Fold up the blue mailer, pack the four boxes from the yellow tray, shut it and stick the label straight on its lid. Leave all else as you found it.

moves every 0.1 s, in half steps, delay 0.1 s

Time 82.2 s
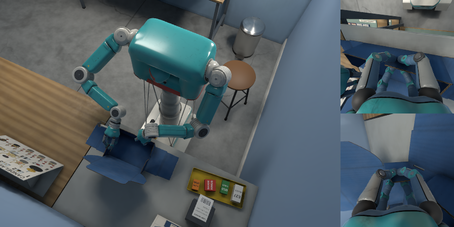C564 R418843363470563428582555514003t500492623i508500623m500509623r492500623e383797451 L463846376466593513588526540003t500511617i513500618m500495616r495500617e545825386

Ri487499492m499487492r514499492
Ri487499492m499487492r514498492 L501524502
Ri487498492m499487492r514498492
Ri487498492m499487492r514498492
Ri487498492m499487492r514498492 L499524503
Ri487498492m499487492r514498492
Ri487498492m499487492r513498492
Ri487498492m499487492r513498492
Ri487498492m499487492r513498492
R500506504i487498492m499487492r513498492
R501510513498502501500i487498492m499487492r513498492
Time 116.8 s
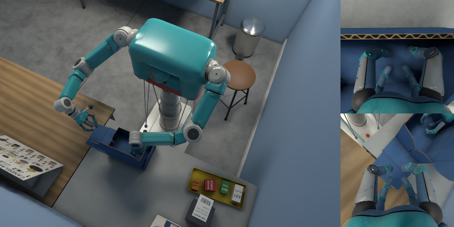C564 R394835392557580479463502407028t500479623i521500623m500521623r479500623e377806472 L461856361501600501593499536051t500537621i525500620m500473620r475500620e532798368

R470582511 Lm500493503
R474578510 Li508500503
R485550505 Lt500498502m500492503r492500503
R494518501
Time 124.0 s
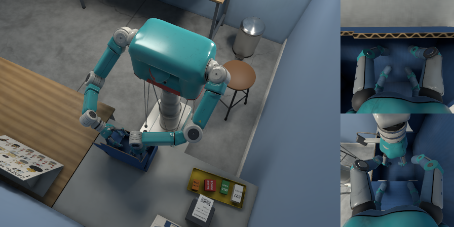C564 R437828368570564469430554454079t500453623i546500623m500545623r454500623e394814454 L461856360501600500593500536053t500538622i530500621m500472621r468500621e532798367

L502532504
L503518503
Rm500504500 L508502503
L522492499502498504500
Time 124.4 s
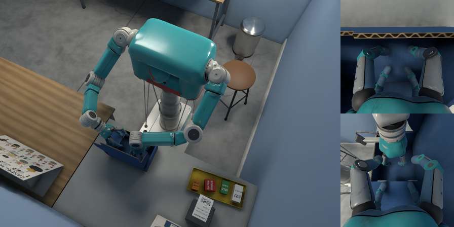C564 R437828368570564469430554454080t500453623i547500623m500546623r454500623e394814454 L462856360500600500593500536053t500537623i532500622m500471622r468500622e533798367

L531486495
Rm500504500 L522488495t500501500i503500500m500496500r497500500
R501498502 Lr498500500
L501498502
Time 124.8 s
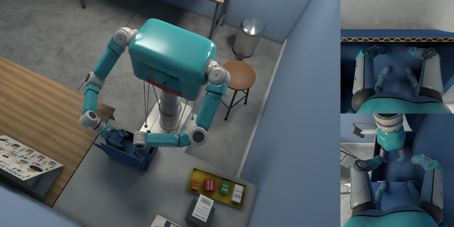C564 R437828368570564469430554454081t500453623i546500623m500547623r453500623e394814454 L466854359499600500593501537058t500536623i535500623m500465623r465500623e538799365

hold
hold
Rm500502500 L501504502
L500510500
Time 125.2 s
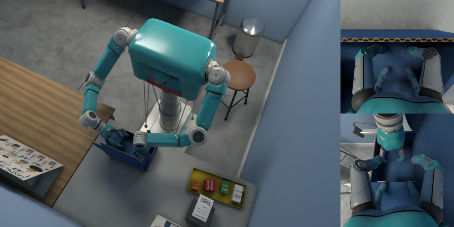C564 R437828368570564469430554454081t500453623i546500623m500548623r453500623e394814454 L466854359499600500593501537060t500537623i537500623m500463623r464500623e539799365

L501514502
L501512502
L499516503
L499520503
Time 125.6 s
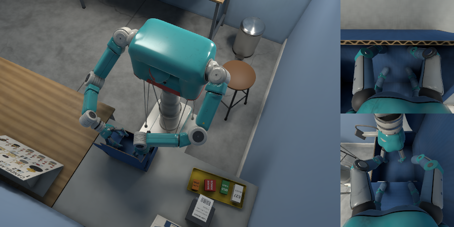C564 R437828368570564469430554454082t500453623i546500623m500548623r453500623e394814454 L466856359499600500593501537060t500537623i537500623m500463623r464500622e539799365

Rm500500501 L501522502i500500501m500500501
Lt500499501
Rm500499501 L501522502503500501500r499500502
hold
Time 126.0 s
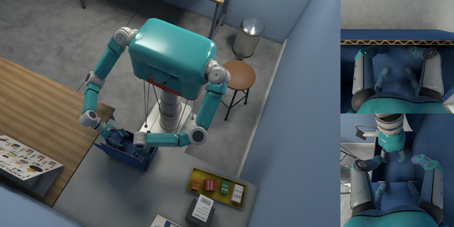C564 R437828368570564469430554454082t500453623i547500623m500549623r453500623e394814454 L466856359499600500593501537060t500537623i537500623m500464623r464500622e538799365

R490498502m500499500 Lr498500502
R456488514m500499500 L502526504i499500501
R418478527 L502530504m500499501
R401472534 L502532504t500498501
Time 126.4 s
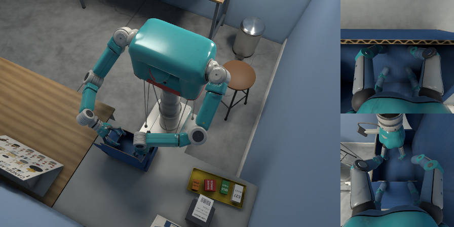C564 R431826370570564469430554453080t500453623i547500623m500546624r453500623e392813455 L466856359499600500593501537060t500537623i537500623m500464623r464500623e538799365

R401474534
R400480532m500501499 Lr497500502
R401492534 L502534504
R408518533 Lt500498500
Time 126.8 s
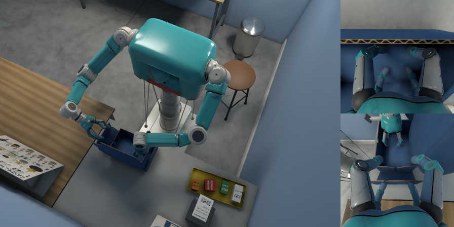C564 R410821378570564469430554453080t500453623i547500623m500547623r453500623e384808462 L466856359499600500593501537060t500537623i537500623m500464623r464500623e538799365

R415544535501500502500
R431564527502500504500
R450576521
R486578504503500503500 Lm500498501r496500502
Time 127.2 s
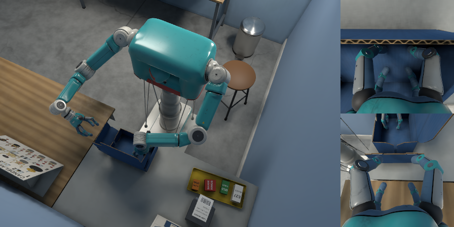C564 R393831385569565469429553454081t500453623i547500623m500547623r453500623e380807468 L466856359499600500593501537060t500537623i537500623m500464623r464500623e538799365

R519568489
R542524476500500500500 Lt500497500
R556488472498500496500
R561472470498500495500
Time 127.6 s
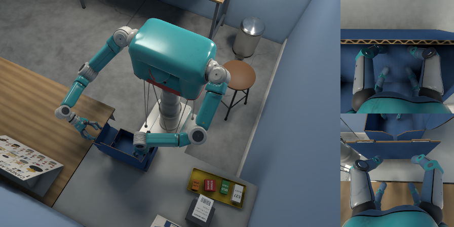C564 R398841383569566470429553454081t500453623i547500623m500547623r453500623e383811467 L466856359499600500593501537060t500537623i537500623m500464623r464500623e538799365

R565474468497500493500 Li500500501
R564478466496500491500 Lr495500503
R566484466t500498500i502500500m500502501r498500500e518508481
R568490467504500509500i503500500
